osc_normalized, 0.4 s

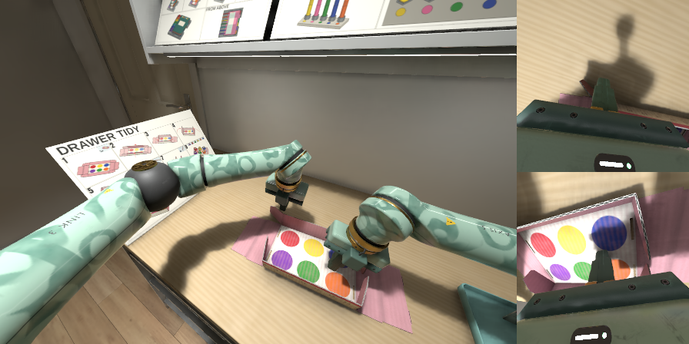R 485 -117 814, 6 21 -98, -23 -95 -22, 0. L 634 22 839, 24 3 -97, -23 -97 -9, 0. Base. Camera 223 18 1238, 82 17 -55, 21 -98 0

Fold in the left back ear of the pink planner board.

[0.000, 0.000, 0.000, 0.000, 0.000, 0.000, 0.99, -0.149, 0.207, -0.011, -0.021, 0.164, 0.002, 1.00, 0.000, 0.000, 0.000]
